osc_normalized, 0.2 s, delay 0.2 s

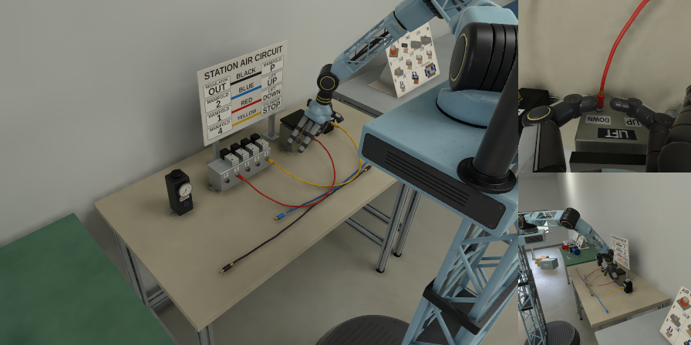R 708 -250 65, 13 4 -99, -11 99 2, 17, tips 0 -22 158, 30 126 155, 0 18 159, -30 126 156. Base. Camera -213 828 1008, 59 -50 -63, -65 -76 0

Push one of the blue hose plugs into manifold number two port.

[-0.148, 0.175, 0.058, -0.001, -0.007, 0.206, 0.76, 0.000, 0.000, 0.000, 0.000, 0.000, 0.000, 0.000, 0.000, 0.000, 0.000, 0.000, 0.000, 0.000, 0.000, 0.000]
